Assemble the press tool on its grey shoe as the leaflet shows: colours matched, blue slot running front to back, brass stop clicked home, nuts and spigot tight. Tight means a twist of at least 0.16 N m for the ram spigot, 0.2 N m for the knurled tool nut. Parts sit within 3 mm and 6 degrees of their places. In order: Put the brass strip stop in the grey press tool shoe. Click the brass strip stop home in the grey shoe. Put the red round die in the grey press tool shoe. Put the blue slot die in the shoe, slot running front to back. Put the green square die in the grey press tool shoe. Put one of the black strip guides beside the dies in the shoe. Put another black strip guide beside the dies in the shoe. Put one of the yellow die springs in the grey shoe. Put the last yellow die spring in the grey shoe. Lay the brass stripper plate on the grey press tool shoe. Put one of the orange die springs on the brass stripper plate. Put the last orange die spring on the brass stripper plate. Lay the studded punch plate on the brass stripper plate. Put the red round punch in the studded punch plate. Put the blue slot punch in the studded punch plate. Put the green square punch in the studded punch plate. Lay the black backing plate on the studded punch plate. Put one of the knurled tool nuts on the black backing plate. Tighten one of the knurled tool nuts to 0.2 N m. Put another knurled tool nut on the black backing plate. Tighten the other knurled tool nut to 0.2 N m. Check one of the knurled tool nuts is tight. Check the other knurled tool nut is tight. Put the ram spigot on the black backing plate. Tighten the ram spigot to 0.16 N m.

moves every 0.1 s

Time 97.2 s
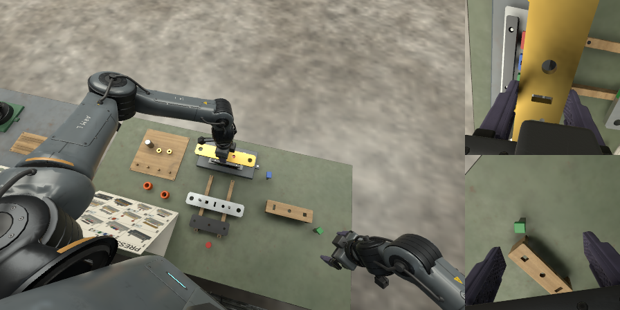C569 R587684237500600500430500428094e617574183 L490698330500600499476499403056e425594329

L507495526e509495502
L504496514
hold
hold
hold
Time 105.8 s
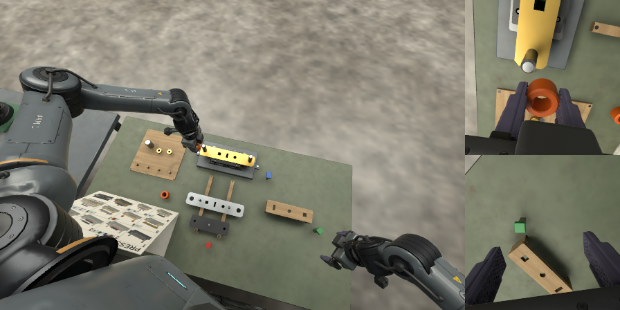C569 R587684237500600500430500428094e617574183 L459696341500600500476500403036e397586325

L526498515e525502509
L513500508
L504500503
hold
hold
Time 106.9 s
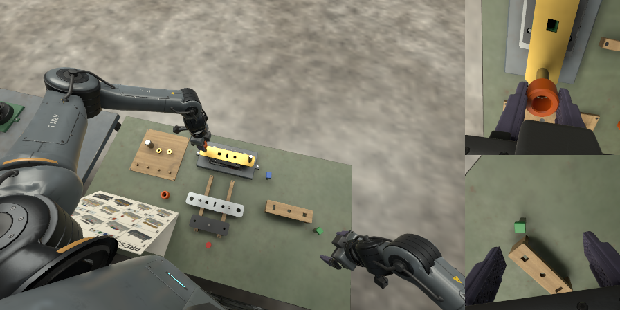C569 R587685237500600500430500428094e617574183 L464702344500600500476500403036e406589327

L500522500
L499529500
L500528500
L500521500
L500511500
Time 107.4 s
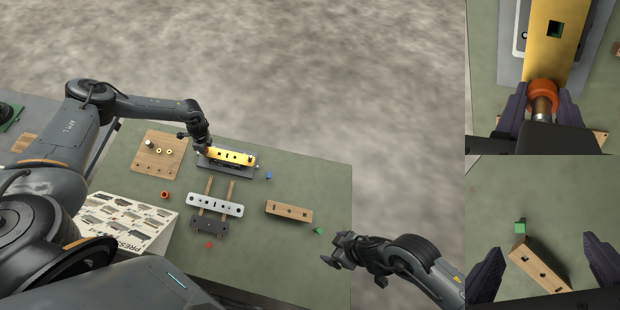C569 R587685237500600500430500428094e617574183 L464715344500600500476500403036e410596326

hold
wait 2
L500501500500500500510
L500501500500500500507
hold
hold
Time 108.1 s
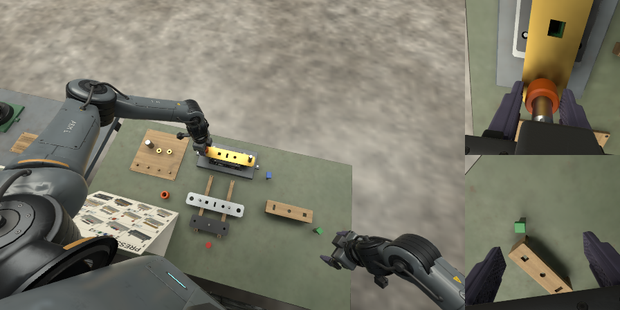C569 R587685237500600500430500428094e617574183 L464715344500600500476500403046e411597326

L501497500
L501485500
L500472500
L496462497e483477503
L491461490500500500511
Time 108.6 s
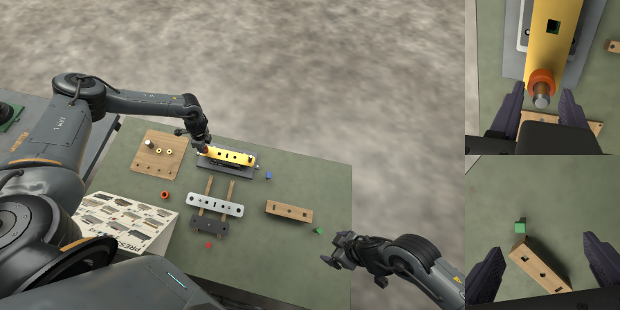C569 R587685237500600500430500428094e617574183 L464704343500600500476500403043e406591327

L480477478
L470497466
L466511461499500500500
L467518463
L469522466
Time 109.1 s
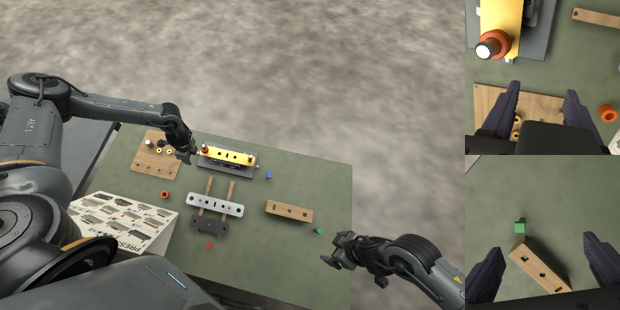C569 R587684237500600500430500428094e617574183 L449702327500600500476500403054e390587321

L470525466
L470525466
L470524466e486503489
L469521465e486501489
L468517464e483500487
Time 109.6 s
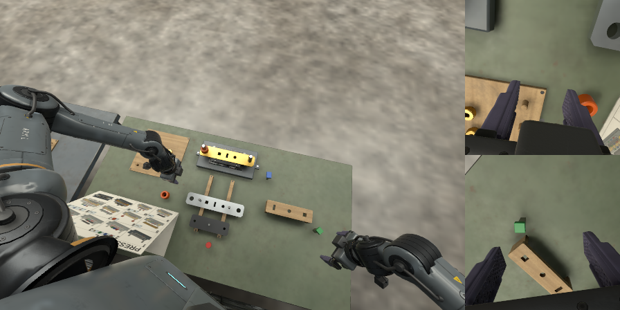C569 R587685237500600500430500428094e617574183 L432715308500600500476500403054e381590314

L466512462e482498486
L467507463
L473502470
L481501478
L491500489
